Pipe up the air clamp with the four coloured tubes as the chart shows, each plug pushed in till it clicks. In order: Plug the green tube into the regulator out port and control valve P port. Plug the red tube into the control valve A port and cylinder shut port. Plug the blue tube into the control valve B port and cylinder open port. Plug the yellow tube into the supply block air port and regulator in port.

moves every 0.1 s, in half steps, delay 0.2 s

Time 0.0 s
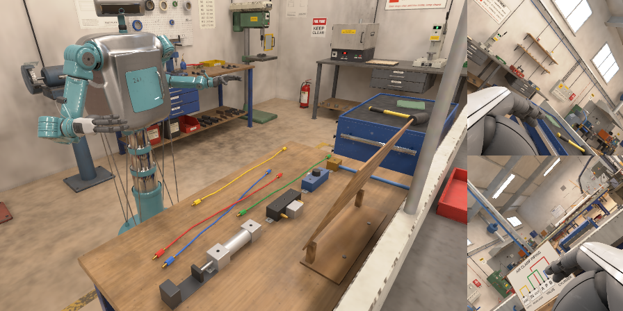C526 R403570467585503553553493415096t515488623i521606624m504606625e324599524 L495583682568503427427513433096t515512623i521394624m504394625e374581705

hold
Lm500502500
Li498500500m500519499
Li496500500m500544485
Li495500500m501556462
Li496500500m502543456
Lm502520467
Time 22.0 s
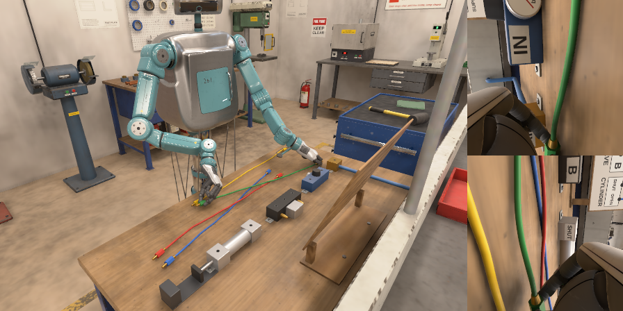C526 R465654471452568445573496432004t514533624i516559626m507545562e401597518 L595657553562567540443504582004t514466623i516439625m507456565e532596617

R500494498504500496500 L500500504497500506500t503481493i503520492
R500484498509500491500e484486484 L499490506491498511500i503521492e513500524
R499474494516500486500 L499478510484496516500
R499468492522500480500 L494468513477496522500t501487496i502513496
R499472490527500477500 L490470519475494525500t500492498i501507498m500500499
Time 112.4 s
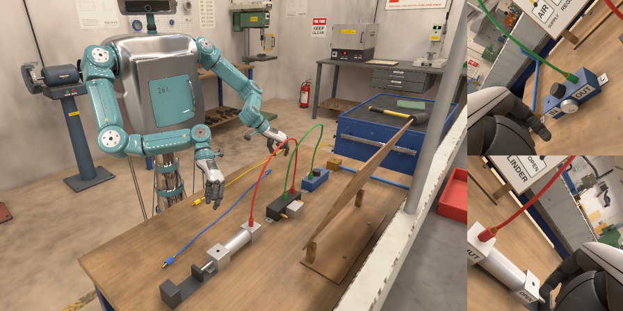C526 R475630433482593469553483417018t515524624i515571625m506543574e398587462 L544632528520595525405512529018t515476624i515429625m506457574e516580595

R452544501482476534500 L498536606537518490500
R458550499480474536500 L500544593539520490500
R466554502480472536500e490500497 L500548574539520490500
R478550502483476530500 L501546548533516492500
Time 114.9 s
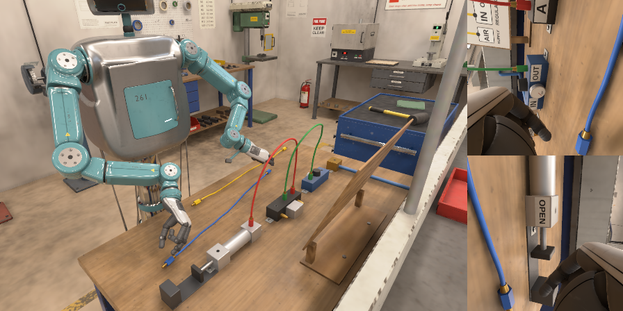C526 R446646404460568439582497443018t515524624i515571625m506543574e377589431 L531646533542570558417504555018t515476624i515429625m506457574e501579582

hold
hold
hold
R500510500 L502510498t501499500i500501500
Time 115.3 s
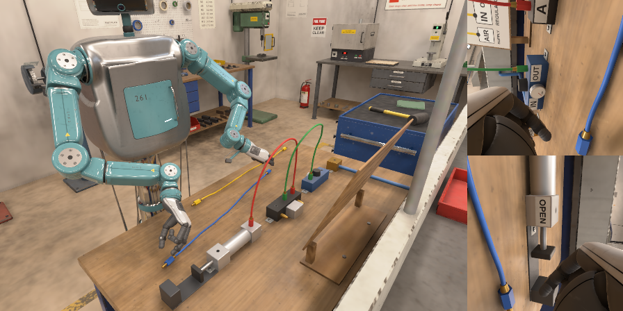C526 R445646404460569439582497443018t515524624i515571625m506543574e377589432 L531646532542570558417504555018t515476624i515429625m506457574e501579582

R502520500t500504500i500496500 L504522498
R504536500500498500500 L504538498t501495499i501506499m500500499
R504548500t500500501i500499500 L502548498t500498500i500502500m500500501
R500542500t500503499i500496499m500500499 L502542500t500498500i500502500
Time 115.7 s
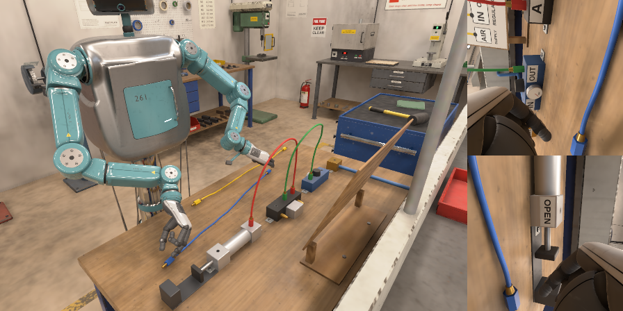C526 R446649404460568439582497443016t515525624i516569625m506543574e377589432 L532649532542570558417504555017t515476624i515430625m506457574e501580582

R500528502t500501500i500499500m500501500 L500530500t500493499i500507499m500500499
R500516500t500504499i500496499 L500518500500502500500t500501500i500501500m500499500
R500512500t501509498i501491498m500500498 L500510500t500494499i500506499m500500499
Rt502515496i502485496m500500497 L500506500t501502501i500498501m500500501
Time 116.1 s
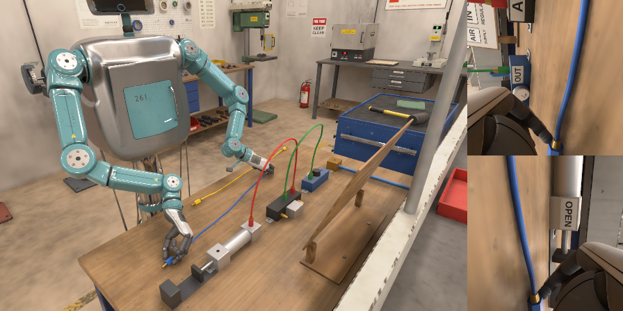C526 R446657404461568439583497444012t515528624i516566625m506543574e379591436 L532657532542570558417504555010t515471624i516435625m506457574e498583579

Rt503514496m500500497 Lt501502501m500500501
Rt502509498i501491498m500500497 Lt502504501i499497500
Rt502505499i501494499m500500497 Lt502500501i499501500
Rt502510498i501489497m500500497 Lt502497501i500504501
Rt503511497i502489496m500500497 Li500504501
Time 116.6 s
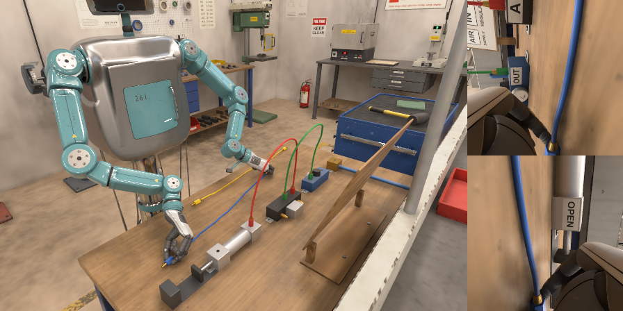C526 R446657404461568438583496444004t514533623i516561624m506544570e380592436 L532657532543570558417504556010t513471624i515435625m506457574e498584579

Rt503514496i502487495m500500497 Lt503495500i501506500
Rm500500497 Lt502493499i501509499
hold
Ri502487496m500500497 Lt502495499i501507498
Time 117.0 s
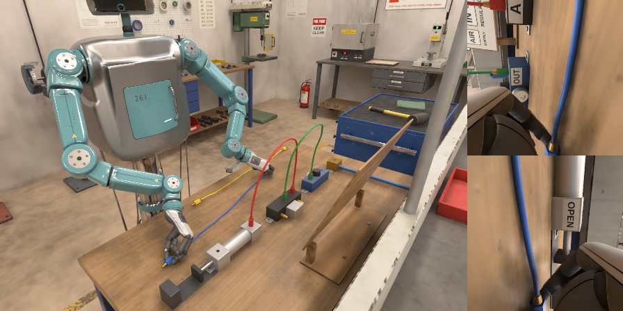C526 R446657404461568438583496444004t514533623i516561624m506544566e380592436 L532657531543570558417504556007t513469625i515437626m506457574e498584579

Lt502489497i502513496m500500497
Lt503483494i503519492
Rm500501499 Lt503482494i503520493m500500497
Lt503482494m500500497
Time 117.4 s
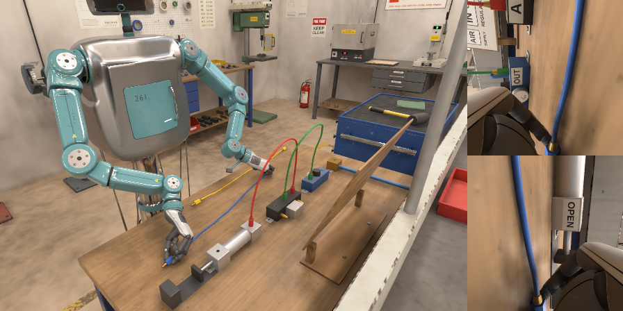C526 R446657404461568438583496444004t514533623i516561624m506544563e380592436 L532657531543570558417504556004t513467625i515439626m506456573e498584579

Lt503482494m500500497
Lm500500497
hold
Lm500500497
hold
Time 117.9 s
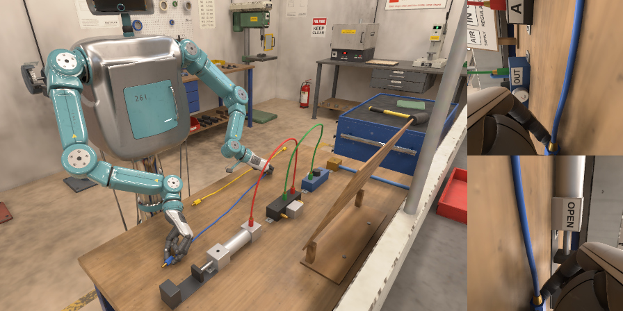C526 R446657404461568438583496444004t514533623i516561624m507545562e380592436 L532657532543570558417504556003t513466624i515440626m506456569e498584579

hold
R498494500507500495500t503518494i503482493 L500496504495500508500t504477492i505524490m500500497
R496484498513500489500t503519494i503481493 L502486504488500515500t504476491i505525489
R494472497520502482500t503517495i503483494 L504472502480502520500i505525489m500500497
R492468497527504477500t502510497i502490497 L506466501473504523500t501481493i503518493m500499498
R490472497529506475500t501507498i501493498e451482468 L506470497471506525500t500487496i502511496
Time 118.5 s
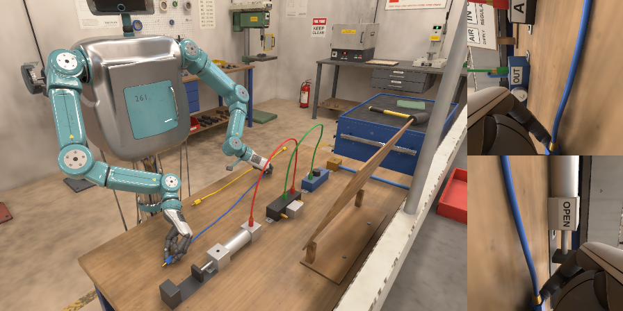C526 R446656404464573441583496444004t514534623i516560624m507545562e377591434 L532656532539574555417502556003t515467625i515441626m507456565e499582581

R486478496529508475500e453482471 L507478495471506525500
R486484498531510477500t500508498 L507484493469508523500t500486496i502513496
R484488498531508477500i501492498 L507486491469508523500t500484495i503516495
R482488500531508477500 L506488487469508523500t500486496i502513496
